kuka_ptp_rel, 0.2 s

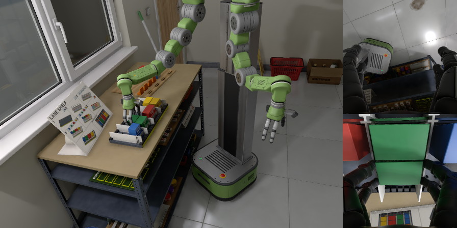R joints -5 45 -2 48 144 111 114, 645 -142 89, 0 0 -100, 81 58 0, 75, tips 19 -46 146, 18 45 147, -18 45 147, -18 -46 147. L joints 69 -21 53 81 120 149 -114, 212 528 143, 0 0 -100, 97 26 0, 126, tips 18 74 147, 18 -74 147, -18 -74 147, -18 74 147. Torso joints 823. Base. Camera 1125 1075 957, -44 -70 -56, -81 58 -10

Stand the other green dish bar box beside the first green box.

R: PTP_REL {A1 -0.02, A2 -0.34, A3 0.21, A4 0.42, A5 -0.21, A6 0.39, A7 -0.18}
R: GRIP(78.8)
R: SET_thumb({thumb_x 0.0, thumb_y -2.5, thumb_z -0.1})
R: SET_index({index_x 0.0, index_y 3.6, index_z 0.0})
R: SET_middle({middle_x 0.0, middle_y 3.6, middle_z 0.0})
R: SET_ring({ring_x 0.0, ring_y -2.9, ring_z -0.2})
